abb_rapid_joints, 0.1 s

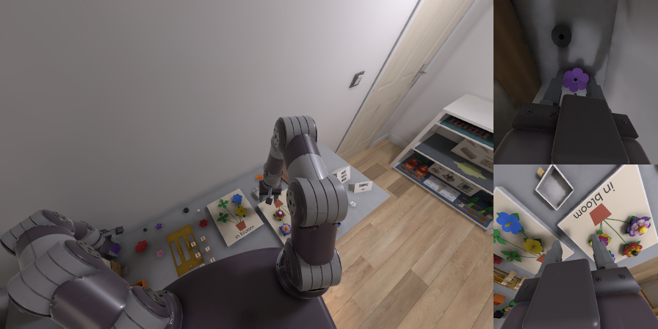R joints 10 30 37 100 0 14 6, 392 -246 111, -1 0 -100, -28 -96 0, 58. L joints 41 60 32 61 0 27 49, 402 483 14, 0 0 -100, 100 0 0, 46. Torso joints 820. Base. Head -17 50. Camera 17 -22 872, 62 -19 -76, -30 -96 0
T_ROB_R: MoveAbsJ [9.9,30.2,36.8,99.5,0.0,13.8,6.5], vmax, fine, tool0;
T_ROB_R: g_MoveTo 58.0;
T_ROB_L: MoveAbsJ [40.8,59.6,32.2,61.1,0.1,26.8,49.2], vmax, fine, tool0;
T_ROB_L: g_MoveTo 45.6;
Set_torso [820.0];
Set_base [0.0,0.0,0.0];
Set_head [-17.2,49.8];

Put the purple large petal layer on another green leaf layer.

T_ROB_R: MoveAbsJ [10.0,30.2,36.8,99.6,0.0,13.8,6.4], vmax, fine, tool0;
T_ROB_L: MoveAbsJ [40.7,55.8,32.6,63.7,0.1,27.5,49.2], vmax, fine, tool0;
T_ROB_L: g_MoveTo 45.0;
Set_base [-0.1,0.1,0.0];
Set_head [-17.1,49.8];
